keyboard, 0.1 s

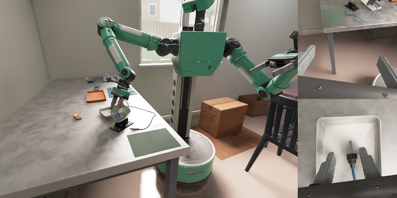R -191 327 728, -35 87 -34, -70 -1 71, 42. L 487 95 608, -88 47 -7, -4 9 100, 110. Camera 349, 0 34 94, 100 -1 0

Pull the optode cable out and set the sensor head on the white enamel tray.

R> r3
